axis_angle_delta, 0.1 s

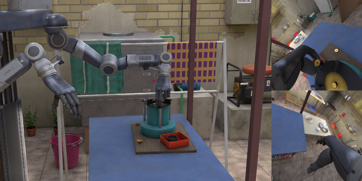R 462 -204 331, 0 0 -100, 100 0 0, 96, tips 15 -12 123, 21 106 124, 4 106 125, -13 107 122, -28 104 102. L 548 425 204, 0 0 -100, -31 95 0, 21, tips 17 -26 125, 24 -61 125, 6 -63 125, -10 -43 56, -22 -42 51. Base. Camera 1268 -1162 735, -46 85 -26, 88 48 -1

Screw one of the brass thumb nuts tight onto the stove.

right position: 0.1 0.0 0.0
left position: 0.1 0.0 -0.1; rotation: 0.00 0.03 1.00 13.9; gripper: 2.9; thumb: -0.1 0.5 0.0; index: 0.0 -0.6 0.0; middle: 0.0 -0.6 0.0; ring: 0.0 0.0 0.1; little: 0.1 0.0 0.0
base: 0.0 0.0 0.0
